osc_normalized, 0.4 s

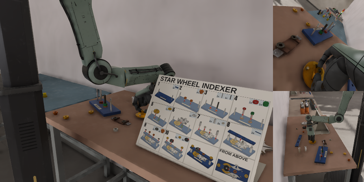R 439 102 19, 0 0 -100, -33 95 0, 8, tips 23 36 129, 26 73 131, 8 54 76, -13 52 67. Base. Camera -125 -821 442, 47 84 -27, 87 -49 -1

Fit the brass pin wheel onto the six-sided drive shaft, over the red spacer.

[0.041, 0.147, 0.158, -0.009, -0.010, -0.335, 1.00, 0.000, 0.000, 0.000, 0.000, 0.000, 0.000, 0.000, 0.000, 0.000, 0.000, 0.000, 0.000, 0.000, 0.000, 0.000]
